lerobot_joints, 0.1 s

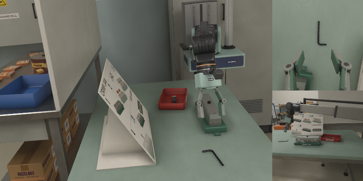R joints 12 98 266 265 6 -76 -25, 1095 -207 129, 38 2 -93, 20 -98 6, 60. Torso joints 534. Base. Camera 2011 -414 557, -94 -3 -34, 0 100 -9
{"j1.pos": 12.4, "j2.pos": 97.9, "j3.pos": 266.3, "j4.pos": 265.3, "j5.pos": 5.8, "j6.pos": -76.4, "j7.pos": -24.8, "grip.pos": 62, "t1.pos": 533.9, "forward.pos": 0.0, "left.pos": 0.0, "turn_left.pos": 0.0}

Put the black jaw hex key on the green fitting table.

{"j1.pos": 11.6, "j2.pos": 100.7, "j3.pos": 247.2, "j4.pos": 246.2, "j5.pos": 1.6, "j6.pos": -78.3, "j7.pos": -23.4, "grip.pos": 62, "t1.pos": 533.8, "forward.pos": 0.0, "left.pos": 0.0, "turn_left.pos": 0.0}
